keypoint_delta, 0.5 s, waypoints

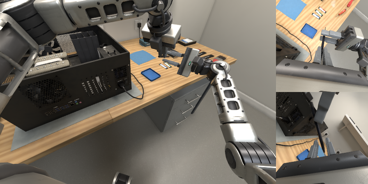R 131 243 464, -83 0 55, 22 -92 33, 25. L 98 203 412, 27 87 42, 83 0 -55, 7. Camera 409, 0 71 70, 100 0 0

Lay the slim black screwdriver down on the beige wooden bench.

R510500494494522492505478508 L499500500494500505506500497
